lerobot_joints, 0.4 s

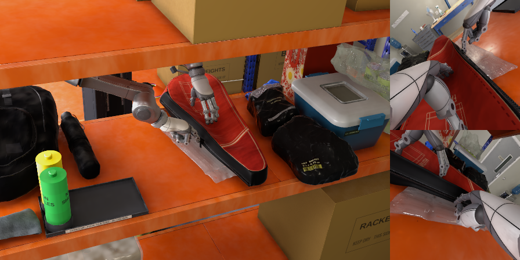R joints 72 73 -84 108 100 -26 -14, 655 -249 30, 6 13 -99, 56 81 14, 0, tips 27 85 102, 32 118 131, 6 43 71, -11 40 63. L joints 89 35 -96 122 41 -73 103, 565 -56 50, 1 0 -100, -96 27 -1, 104, tips 7 22 127, 25 -124 128, 7 -124 128, -11 -125 124. Torso joints 687. Base. Camera 1664 -1295 1064, -56 62 -55, 72 69 5
{"right_j1.pos": 71.6, "right_j2.pos": 73.4, "right_j3.pos": -83.9, "right_j4.pos": 108.1, "right_j5.pos": 99.7, "right_j6.pos": -26.4, "right_j7.pos": -13.6, "right_grip.pos": 0, "right_thumb_x.pos": 27.2, "right_thumb_y.pos": 85.3, "right_thumb_z.pos": 102.2, "right_index_x.pos": 31.8, "right_index_y.pos": 118.4, "right_index_z.pos": 131.0, "right_middle_x.pos": 5.6, "right_middle_y.pos": 43.4, "right_middle_z.pos": 70.7, "right_ring_x.pos": -10.5, "right_ring_y.pos": 40.4, "right_ring_z.pos": 63.0, "left_j1.pos": 88.6, "left_j2.pos": 35.3, "left_j3.pos": -95.8, "left_j4.pos": 122.1, "left_j5.pos": 41.5, "left_j6.pos": -73.1, "left_j7.pos": 103.0, "left_grip.pos": 100, "left_thumb_x.pos": 7.4, "left_thumb_y.pos": 21.6, "left_thumb_z.pos": 126.9, "left_index_x.pos": 25.4, "left_index_y.pos": -123.7, "left_index_z.pos": 128.0, "left_middle_x.pos": 6.7, "left_middle_y.pos": -124.1, "left_middle_z.pos": 128.0, "left_ring_x.pos": -11.2, "left_ring_y.pos": -124.7, "left_ring_z.pos": 124.3, "t1.pos": 686.9, "forward.pos": 0.0, "left.pos": 0.0, "turn_left.pos": 0.0}

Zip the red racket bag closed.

{"right_j1.pos": 72.2, "right_j2.pos": 71.6, "right_j3.pos": -84.4, "right_j4.pos": 104.7, "right_j5.pos": 98.1, "right_j6.pos": -26.3, "right_j7.pos": -8.7, "right_grip.pos": 0, "right_thumb_x.pos": 27.5, "right_thumb_y.pos": 85.6, "right_thumb_z.pos": 103.1, "right_index_x.pos": 30.9, "right_index_y.pos": 119.1, "right_index_z.pos": 130.8, "right_middle_x.pos": 6.0, "right_middle_y.pos": 43.1, "right_middle_z.pos": 69.8, "right_ring_x.pos": -10.5, "right_ring_y.pos": 40.5, "right_ring_z.pos": 63.0, "left_j1.pos": 88.3, "left_j2.pos": 35.4, "left_j3.pos": -96.1, "left_j4.pos": 122.0, "left_j5.pos": 41.3, "left_j6.pos": -72.7, "left_j7.pos": 102.7, "left_grip.pos": 100, "left_thumb_x.pos": 7.5, "left_thumb_y.pos": 22.0, "left_thumb_z.pos": 125.9, "left_index_x.pos": 24.3, "left_index_y.pos": -120.7, "left_index_z.pos": 129.0, "left_middle_x.pos": 6.8, "left_middle_y.pos": -123.8, "left_middle_z.pos": 128.1, "left_ring_x.pos": -11.5, "left_ring_y.pos": -124.7, "left_ring_z.pos": 124.6, "t1.pos": 686.5, "forward.pos": 0.2, "left.pos": 0.0, "turn_left.pos": 0.0}
